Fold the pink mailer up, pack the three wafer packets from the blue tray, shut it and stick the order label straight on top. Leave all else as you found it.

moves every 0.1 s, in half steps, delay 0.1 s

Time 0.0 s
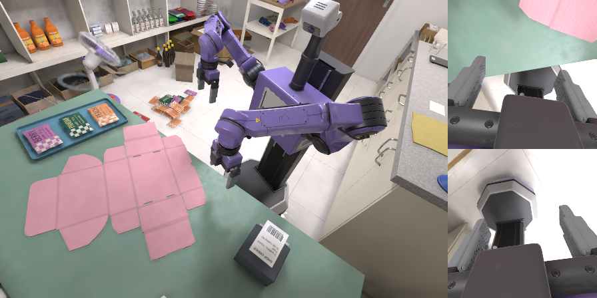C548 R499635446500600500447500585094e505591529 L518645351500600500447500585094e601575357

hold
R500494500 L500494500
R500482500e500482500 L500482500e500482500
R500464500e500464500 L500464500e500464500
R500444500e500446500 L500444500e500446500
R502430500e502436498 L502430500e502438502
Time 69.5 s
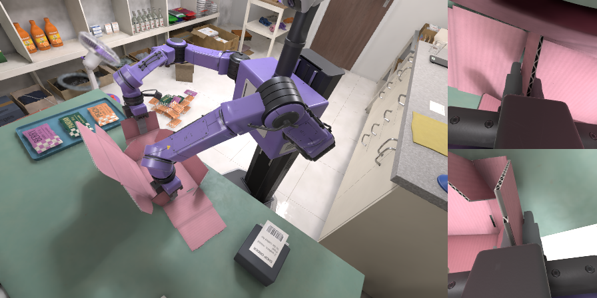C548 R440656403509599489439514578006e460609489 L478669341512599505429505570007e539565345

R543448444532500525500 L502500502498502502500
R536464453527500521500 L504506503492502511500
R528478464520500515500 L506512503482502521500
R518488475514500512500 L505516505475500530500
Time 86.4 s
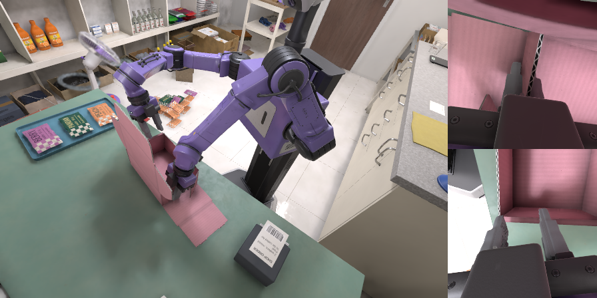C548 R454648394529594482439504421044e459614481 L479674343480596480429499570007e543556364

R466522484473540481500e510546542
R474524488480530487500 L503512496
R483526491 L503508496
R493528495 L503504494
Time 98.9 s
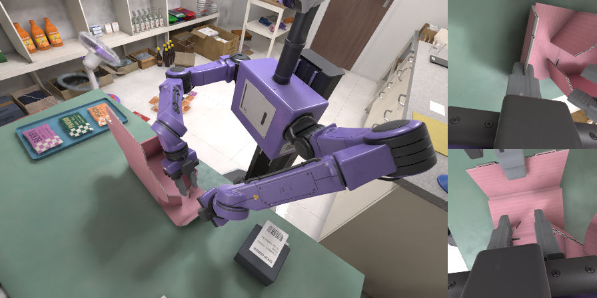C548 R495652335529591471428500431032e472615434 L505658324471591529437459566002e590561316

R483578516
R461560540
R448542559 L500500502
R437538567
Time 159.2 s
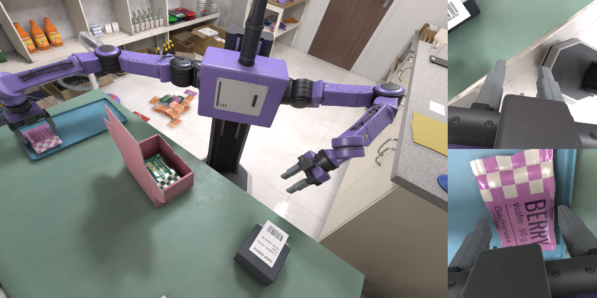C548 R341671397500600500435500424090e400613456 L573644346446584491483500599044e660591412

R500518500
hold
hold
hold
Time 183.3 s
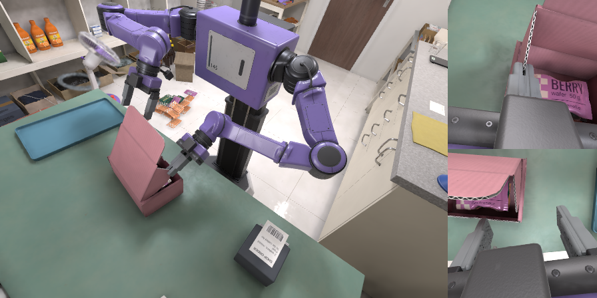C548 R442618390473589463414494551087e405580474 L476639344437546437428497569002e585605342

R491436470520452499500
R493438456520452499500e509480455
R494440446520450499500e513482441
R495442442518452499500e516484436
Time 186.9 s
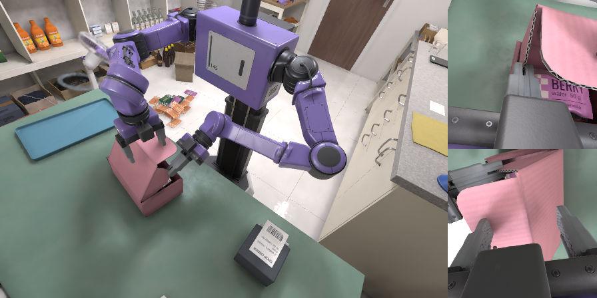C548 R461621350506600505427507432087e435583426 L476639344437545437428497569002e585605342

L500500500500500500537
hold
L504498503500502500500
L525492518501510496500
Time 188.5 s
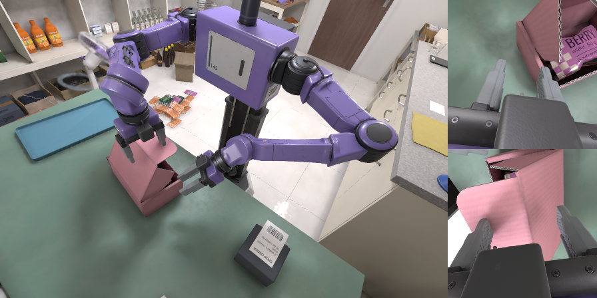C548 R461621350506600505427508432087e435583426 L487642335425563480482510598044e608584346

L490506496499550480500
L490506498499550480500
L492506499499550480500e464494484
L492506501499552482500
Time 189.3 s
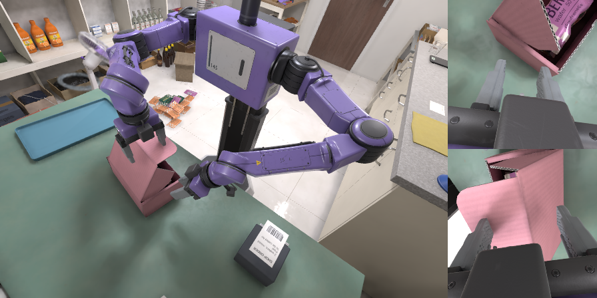C548 R461621350506600505427508432087e435583426 L484645334439577516536510593044e597581340

L478520513499550480500
L473526516499548480500
L471530518499548482500
L473532516499542484500
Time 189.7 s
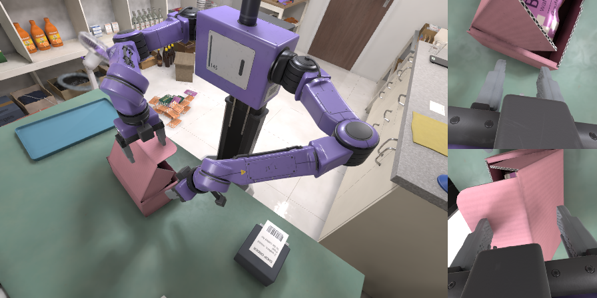C548 R461621350506600505427508432087e435583426 L481647336451583528557505582044e588582338

L477532515500532488500
L484532510499520492500
L491530507
hold
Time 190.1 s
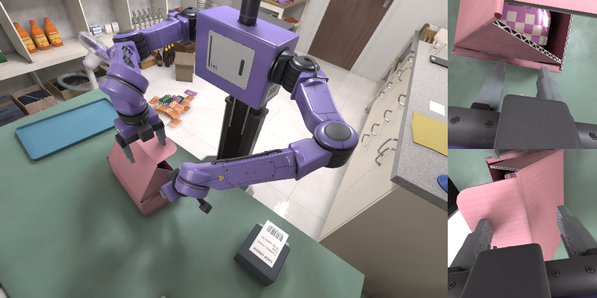C548 R461621350506600505427508432087e435583426 L477653338465586537573500569044e575583337

hold
hold
hold
R515516508500498500472
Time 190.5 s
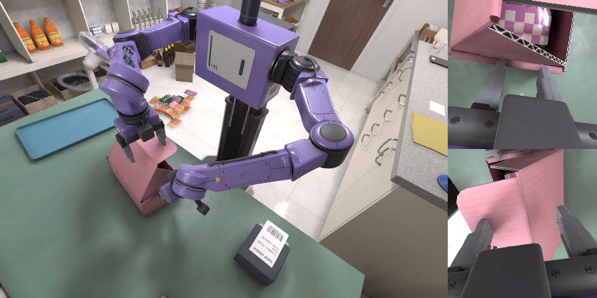C548 R461621350506600505427507432087e435583426 L477654338465586537573501568044e575584337

R526530516500496500500
R522552514502496498500e497538506
R510566504505498495500e506546501
R495572493510500489500
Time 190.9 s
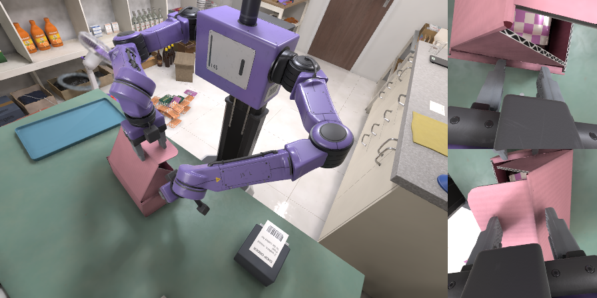C548 R464625352506600506428508431059e435584427 L477654338465586537573501568044e575584337

R488570486510500487500 L500508502500502498500
R490562488505500495500
R495558495495500505500
R502552502483500520500e480536521 L500508500500500498500
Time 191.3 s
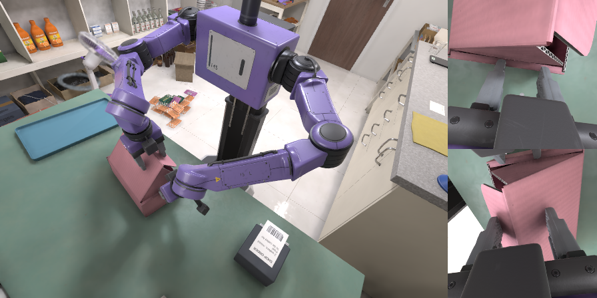C548 R464634351511599510429515431060e437590426 L477654338465586537573501568044e575584337

R507550509473500528500e469540531
R510550512468500533497e468542535
R510548512466500535496e470538536
R509548509466500535508e477534531
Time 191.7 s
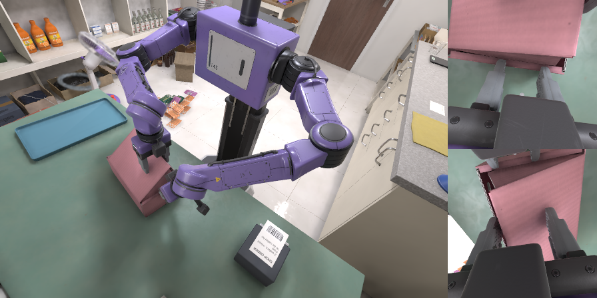C548 R465641352494600494428492431057e433597430 L477654338465586537573501568044e575584337

R507548509468500533500e484530524
R503536505476500525500
hold
R498512500
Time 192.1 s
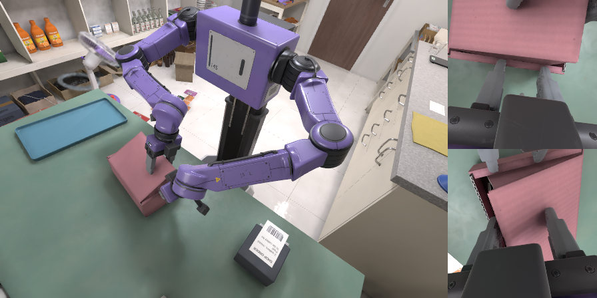C548 R466647353480596481431472433059e431600433 L477654338465586537573501568044e575584337

hold
hold
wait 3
R505506507509500491523
R514508514519498483500
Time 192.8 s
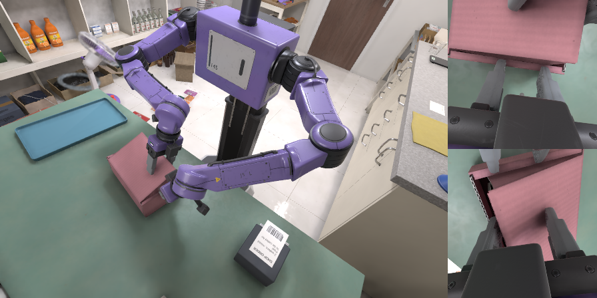C548 R467647354479596479431471434059e430600434 L477654338465586537573501568044e575584337

R516510515526498474500
R514508512529498470500e511504492
R511514508527500470500
R507522507524500474500
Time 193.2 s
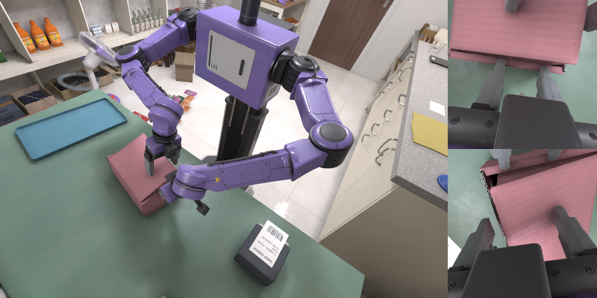C548 R469648356493599493429490430082e432600433 L477654338465586537573501568044e575584337

R505530505520500479500
R504534503514500486500
R502528502
R502512500 L502502498
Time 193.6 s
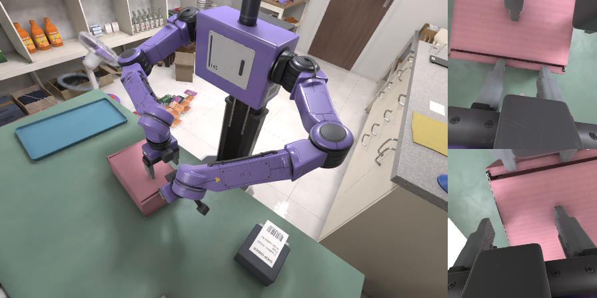C548 R469652356501600501429502430082e433602432 L477654338465586537573501568044e575584337

R500466500e496484497 L512476490500498498500
R500424500e493464493 L523448481500494498500
R500418500 L523444481
L518458489
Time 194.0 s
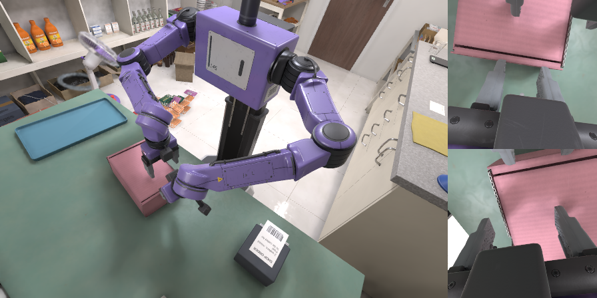C548 R469645356502600502428503430082e433598431 L479649336465586536572500569044e578581337

hold
hold
L498500498
hold
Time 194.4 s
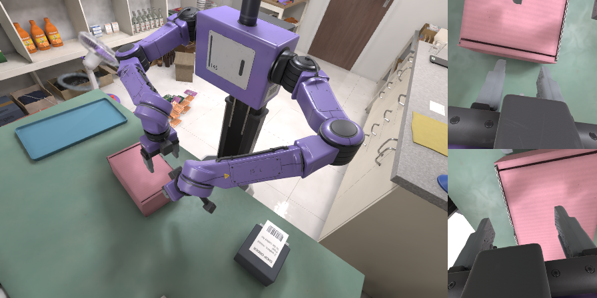C548 R469642356502600502428503430082e433597431 L480647336465587536571500570044e579580337

R502498500 L500498500
R502488500e500490500 L500490502e502498500
R500472500e500474500 L500474500e502482500
R498454500e498454500 L500454500e502462500
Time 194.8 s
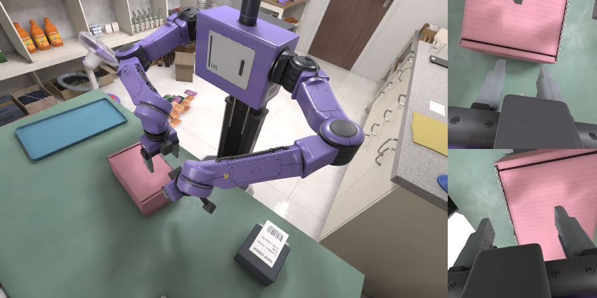C548 R470641356502600502428503430082e433596430 L480646335465587536572500570044e579580337

R500440502e498442500 L500440500e502448500
R500436502e498438500 L500434502e502440500
R500438502e500440500 L500438502e502442500
R500444500e500444500 L500444500e500442500
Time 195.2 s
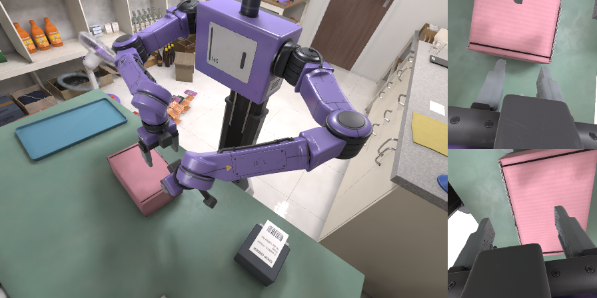C548 R469633356502600502428503430082e432589430 L480637335465587536572500570044e579574337

R500456500e502454502 L500456500e500450500
Re502470502 Le500466500
hold
hold
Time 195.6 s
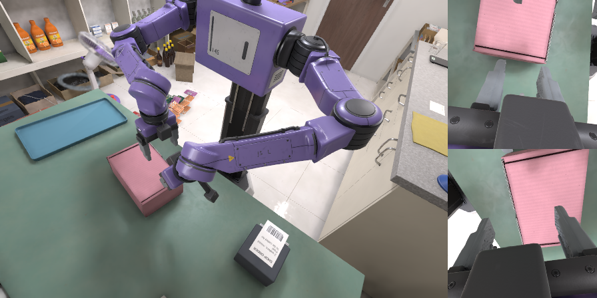C548 R469626356502600502428503430082e433581431 L480631336465587536572500570044e579565337

hold
hold
R458508522498500500460 L542508490487496506492
R418520544498500502460e444518558 L586516481475492514500
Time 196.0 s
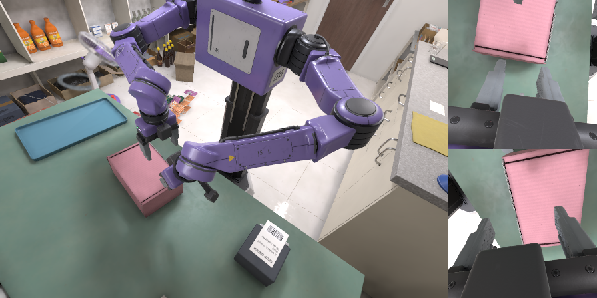C548 R469626356502600502428503430082e433581431 L480631335465587536572500570040e579565337

R380530564495500503460e424524585 L625522475465490519500
R369534572495500505478e426530598 L640522476460488522500
R366534576e431526602 L644520476458488522500
R362536575497500506500e441526604 L644522474458488522500
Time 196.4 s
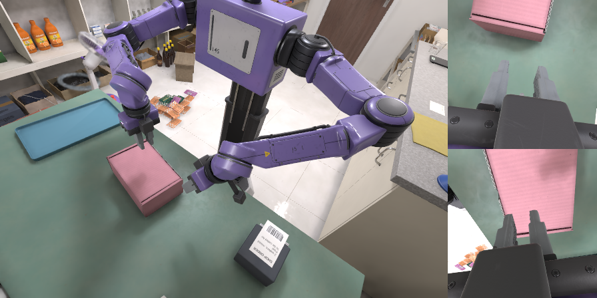C548 R453630365501600500428500430020e423584441 L498634332455588518567519572036e598565341

R360536575497500506500e446520607 L644522472458488522500
R367534572e458518601 L644522472460488522500
R402524553497500504500 L644522472460488522500
R444514534 L646520473458488522500
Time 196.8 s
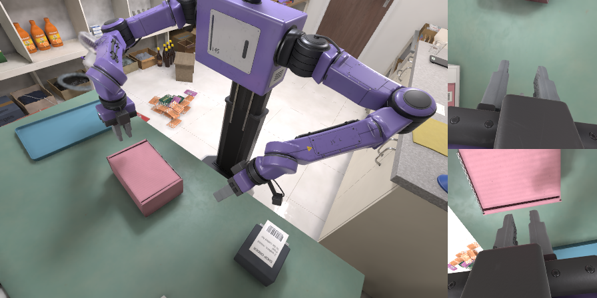C548 R430636377498600498428497430020e413588460 L522638327444582494557545569036e627566361

L646520473458488522500
L646520471458488522500
L648520471458488522500
L651518469458486522500
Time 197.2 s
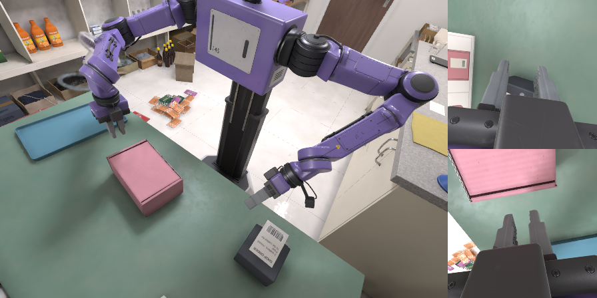C548 R428637378498600498429497430020e413588462 L544641323436572473547565560036e641565382

R498500500 L653516470456486521500
L653516470456486521500
L646518475458486524500
L633518481460490524500e463640656
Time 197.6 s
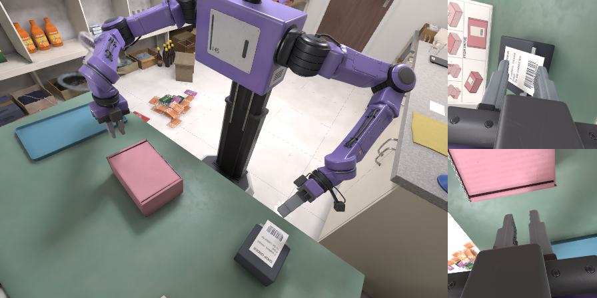C548 R427637378498600498429497430020e413588462 L566642319432559456537579549036e645571402

R500500500 L595514487469492517500e464594600
Le478544547
hold
hold
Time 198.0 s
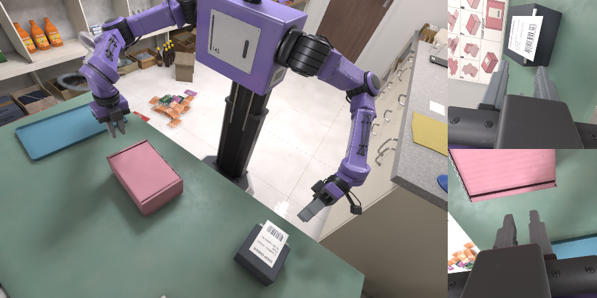C548 R428637378498600498429497430020e413588462 L580645317430545445527589537036e640589422

hold
hold
L468522499500502500500
L438544498
L414558492
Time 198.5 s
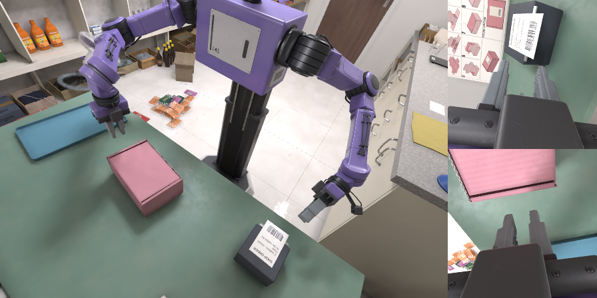C548 R428637379498600498429497430020e413588462 L579646317430544444527589536036e640591421

L415558484500502500500
L431546475500502500500
L448534469
L468518473
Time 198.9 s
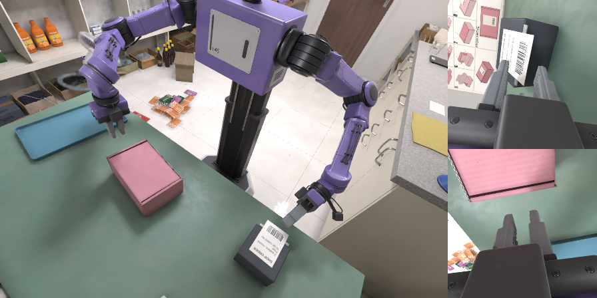C548 R427637378498600498429497430020e413588462 L566654314429544445527589536036e638596412

hold
hold
hold
hold
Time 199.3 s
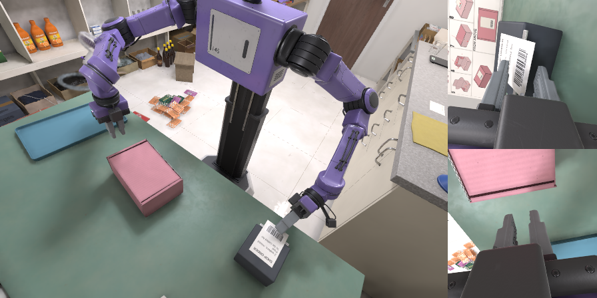C548 R427637378498600498429497430020e413588462 L563656311429544445527589536036e638597409

L500500502500500500464
hold
hold
L498508498
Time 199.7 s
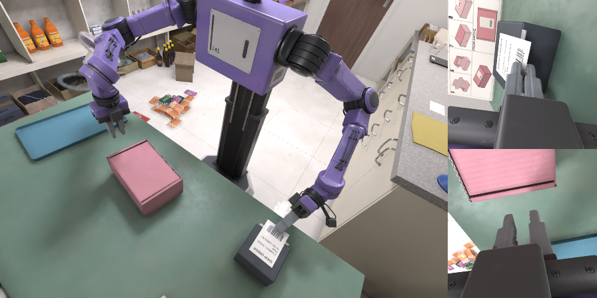C548 R428637379498600497429497430020e413588462 L564655311428543445527589535004e638597409

hold
hold
L498510498
L497492495
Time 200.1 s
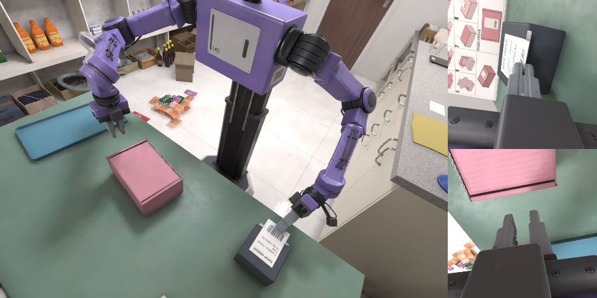C548 R428637379498600497429497430020e413588462 L564654311428542444526590534002e637598410

L493470491
L488444484
L483418479
L483402481
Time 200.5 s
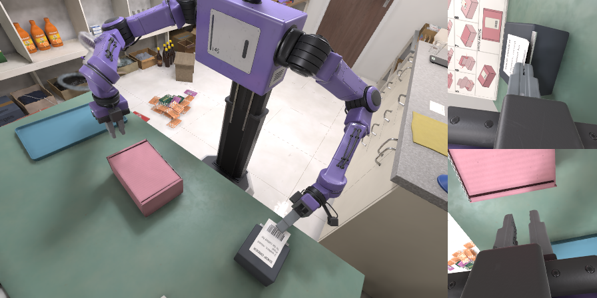C548 R427637378498600498428497430020e413588462 L563650310429543445527589536000e641591406

L477396490
L452414511500502502500
L422442534497504504500
L392472556495504505500
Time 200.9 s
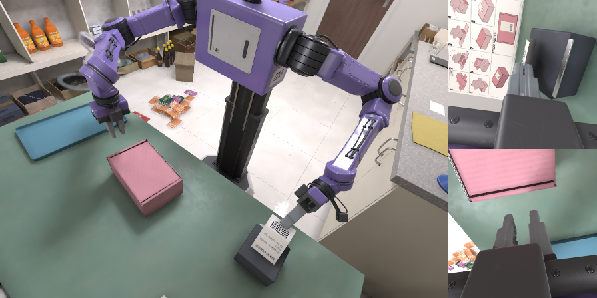C548 R427637379498600498429497430020e413588462 L559635309429544446528589536000e644578400

L374490569493506505500
L362498577493506505500
L360504581495506505500e458460370
L357506583495506507500
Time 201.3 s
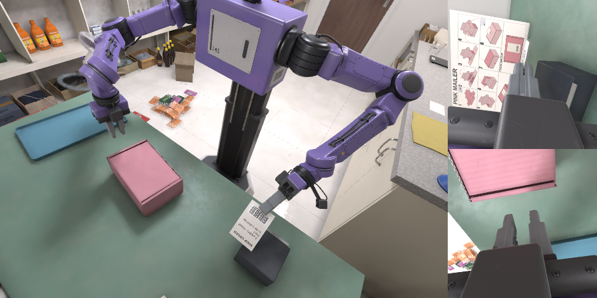C548 R428637379498600498429497430020e413588462 L543633317426541446527591532000e643569389

L359508583495506505500
L361506581495506505500
L363506582495506505500
L361506581495504505500
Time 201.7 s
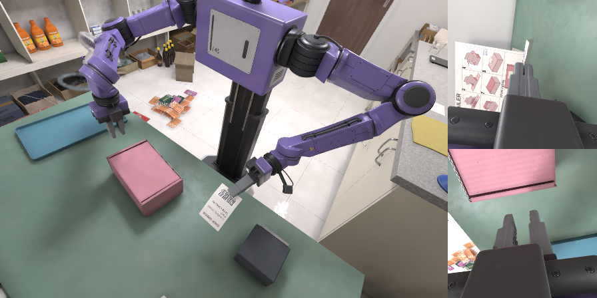C548 R428637378498600498429497430020e412588462 L521634329423537447524593529000e633568368

L361506581493506505500e338522371
L361506581493506505500e327528389
L361506581493506505500
L359504583495506505500e301524430
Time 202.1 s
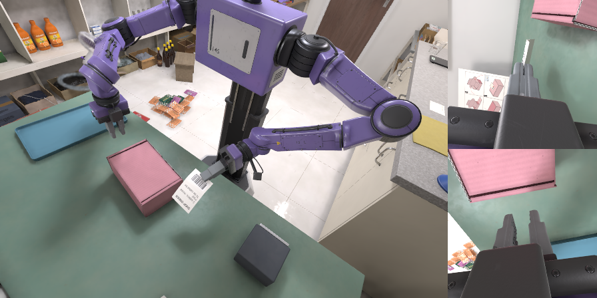C548 R427637378498600498429497430020e413588462 L500635340421533449523594525000e611571347

L359504583495504505500e283512449
L359504583495506505500e280502473
L359504583493506505500e286498496
L359504583493506505500e301498517
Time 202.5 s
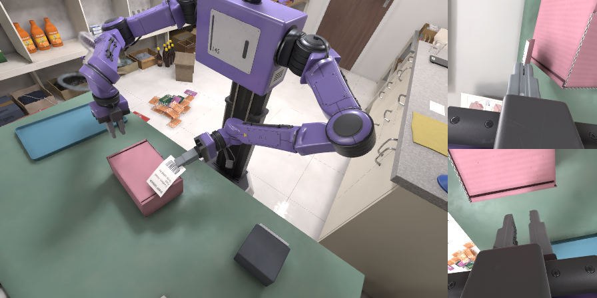C548 R427637378498600498429497430020e413588462 L476636354418529450520596521000e572574337

L368502580495506505500e312492537
L403502562e361490536
L443500538
hold
